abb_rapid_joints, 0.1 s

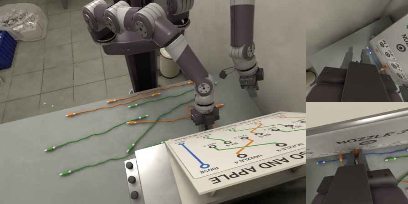R joints -35 73 -12 66 142 -30 -116, 625 129 979, 55 1 -84, 1 -100 0, 15. L joints 13 39 -2 112 96 -21 -63, 519 379 1041, 36 45 -82, 78 -63 -1, 28. Torso joints 784. Base. Camera 779 -108 1625, -48 9 -87, 25 97 -4
T_ROB_R: MoveAbsJ [-35.3,73.3,-12.4,66.2,141.8,-30.2,-115.5], vmax, fine, tool0;
T_ROB_R: g_MoveTo 14.6;
T_ROB_L: MoveAbsJ [12.9,38.8,-2.2,112.4,95.7,-21.4,-63.5], vmax, fine, tool0;
T_ROB_L: g_MoveTo 27.6;
Set_torso [784.1];
Set_base [0.0,0.0,0.0];

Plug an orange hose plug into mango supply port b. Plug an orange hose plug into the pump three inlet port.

T_ROB_R: MoveAbsJ [-34.9,74.3,-13.0,63.8,142.6,-30.9,-117.2], vmax, fine, tool0;
T_ROB_R: g_MoveTo 0.0;
T_ROB_L: MoveAbsJ [12.8,39.1,-2.3,112.2,96.1,-21.4,-63.8], vmax, fine, tool0;
Set_base [0.1,0.0,0.0];
